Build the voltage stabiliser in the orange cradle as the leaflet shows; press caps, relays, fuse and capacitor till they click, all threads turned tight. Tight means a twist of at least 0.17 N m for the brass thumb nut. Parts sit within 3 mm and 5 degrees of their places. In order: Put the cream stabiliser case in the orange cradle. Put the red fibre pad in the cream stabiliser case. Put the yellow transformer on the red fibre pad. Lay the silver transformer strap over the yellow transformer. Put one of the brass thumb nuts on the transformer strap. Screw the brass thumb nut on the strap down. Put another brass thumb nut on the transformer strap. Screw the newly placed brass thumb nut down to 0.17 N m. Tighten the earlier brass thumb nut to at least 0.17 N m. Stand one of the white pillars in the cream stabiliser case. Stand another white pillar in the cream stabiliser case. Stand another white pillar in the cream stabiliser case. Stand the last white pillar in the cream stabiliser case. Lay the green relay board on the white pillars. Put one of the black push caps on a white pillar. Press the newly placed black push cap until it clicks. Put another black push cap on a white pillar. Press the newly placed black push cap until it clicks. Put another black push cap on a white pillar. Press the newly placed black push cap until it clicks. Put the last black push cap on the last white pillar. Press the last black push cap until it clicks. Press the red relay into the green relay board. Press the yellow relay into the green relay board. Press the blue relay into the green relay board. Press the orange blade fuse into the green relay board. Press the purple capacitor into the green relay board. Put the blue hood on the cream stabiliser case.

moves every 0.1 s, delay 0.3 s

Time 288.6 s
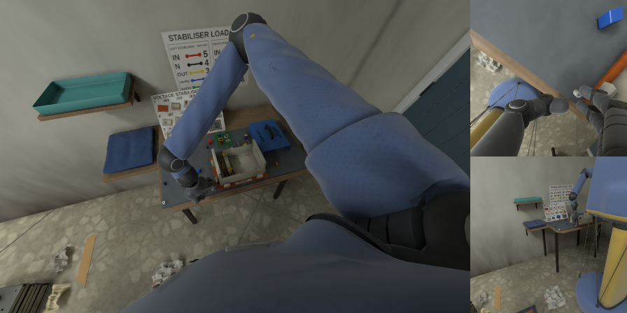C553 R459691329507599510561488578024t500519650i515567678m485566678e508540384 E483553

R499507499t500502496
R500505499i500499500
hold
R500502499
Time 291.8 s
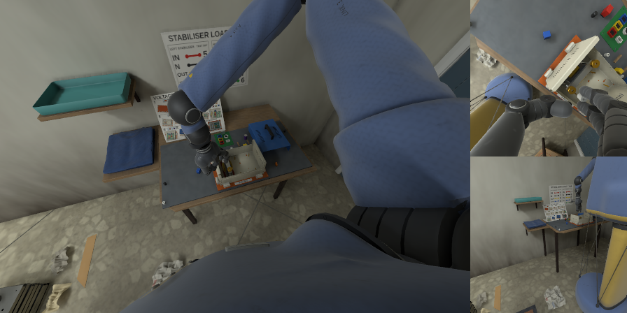C553 R477652348508599511559486580022t500522641i515567678m485566678e544506383 E483553

R534504536e549508497
R532510534501499499500e551527500
R529518530502498499500e546534502
R525526526
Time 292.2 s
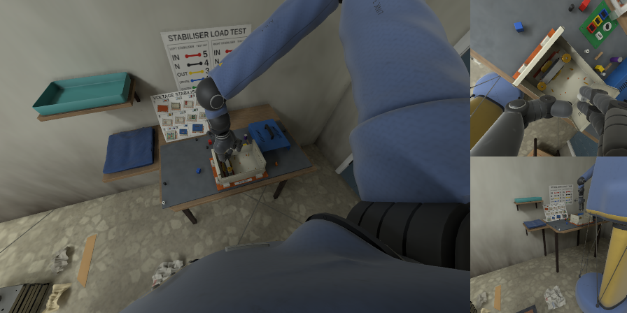C553 R493652364509599512556485582022t500522641i515567678m485566678e567505383 E483553

R519530520e526536503
R513534513501499499500e522545504
R509536509
R505534505
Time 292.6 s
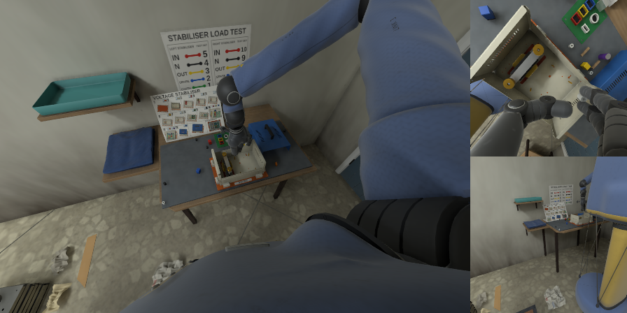C553 R505660378509599513554484582022t500522641i515567678m485566678e584516383 E483553

R501529501
R499523499
R499516499
R500508498
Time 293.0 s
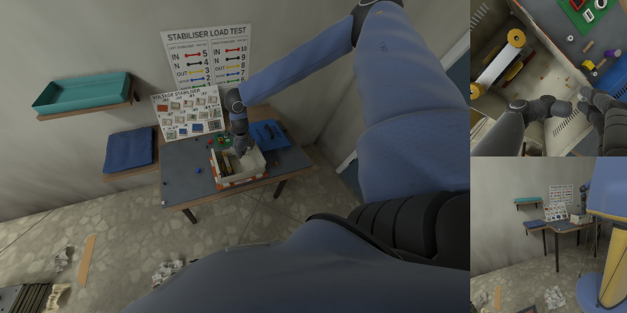C553 R510674383510599513553483583022t500522641i515567678m485566678e589531384 E483553

hold
R500498499501500501500
hold
R499499499
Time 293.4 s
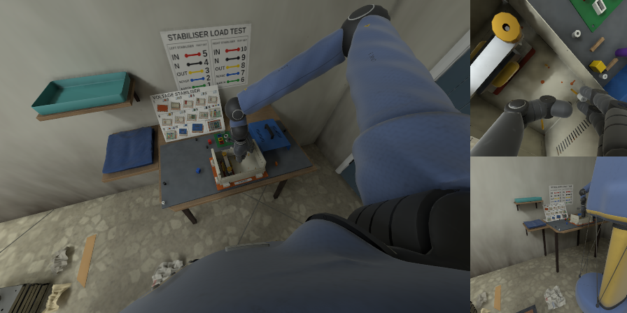C553 R510682383510598514553483583022t500522641i515567678m485566678e588537386 E483553

hold
hold
hold
hold
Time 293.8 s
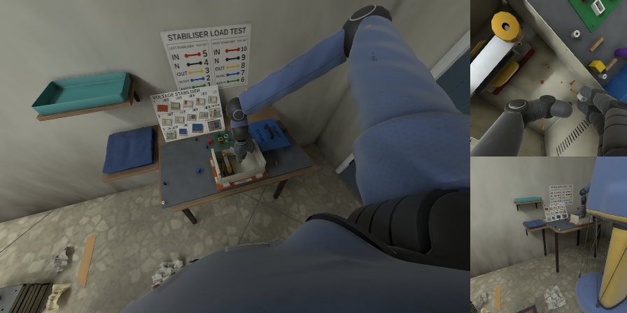C553 R511682383509598515554483583022t500522641i515567678m485566678e589537385 E483553

hold
R500499498
R499501497499500500500
R499502497
R499502498e508510499
R499502498500500501500e511514498
Re511515498
